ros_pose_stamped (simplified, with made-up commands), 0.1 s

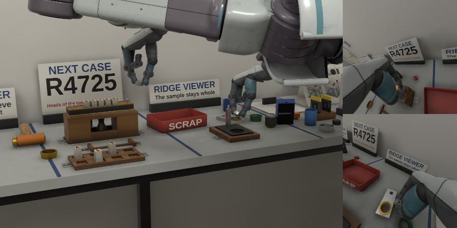R 737 119 831, -11 27 -96, 90 43 1, 8, tips 21 37 153, 24 76 154, 9 54 86. L 644 460 970, 2 3 -100, -58 -82 -3, 8, tips 21 -38 153, 24 -77 154, 9 -56 78. Base. Camera -892 609 1240, 96 -15 -24, -16 -99 -1
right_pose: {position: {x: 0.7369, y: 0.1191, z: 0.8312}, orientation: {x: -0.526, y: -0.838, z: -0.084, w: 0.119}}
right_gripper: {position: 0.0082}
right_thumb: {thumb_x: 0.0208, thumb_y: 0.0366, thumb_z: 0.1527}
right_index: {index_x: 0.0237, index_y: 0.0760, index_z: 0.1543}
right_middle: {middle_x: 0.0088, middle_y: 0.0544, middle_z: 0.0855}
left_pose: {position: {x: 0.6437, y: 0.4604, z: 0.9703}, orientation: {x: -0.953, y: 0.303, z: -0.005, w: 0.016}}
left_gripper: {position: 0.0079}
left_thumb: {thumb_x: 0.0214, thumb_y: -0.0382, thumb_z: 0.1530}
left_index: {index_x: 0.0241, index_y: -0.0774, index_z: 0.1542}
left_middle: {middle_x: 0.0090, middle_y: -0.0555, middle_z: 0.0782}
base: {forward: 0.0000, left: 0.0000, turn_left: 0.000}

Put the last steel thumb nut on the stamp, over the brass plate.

right_pose: {position: {x: 0.7405, y: 0.1180, z: 0.8362}, orientation: {x: -0.527, y: -0.845, z: -0.055, w: 0.071}}
right_gripper: {position: 0.0000}
right_thumb: {thumb_x: 0.0222, thumb_y: 0.0473, thumb_z: 0.1499}
right_index: {index_x: 0.0252, index_y: 0.0652, index_z: 0.1512}
right_middle: {middle_x: 0.0088, middle_y: 0.0544, middle_z: 0.0828}
left_pose: {position: {x: 0.6437, y: 0.4603, z: 0.9705}, orientation: {x: -0.953, y: 0.303, z: -0.005, w: 0.016}}
left_gripper: {position: 0.0000}
left_thumb: {thumb_x: 0.0232, thumb_y: -0.0489, thumb_z: 0.1502}
left_index: {index_x: 0.0249, index_y: -0.0682, index_z: 0.1514}
left_middle: {middle_x: 0.0091, middle_y: -0.0556, middle_z: 0.0781}
base: {forward: 0.0001, left: 0.0000, turn_left: 0.000}
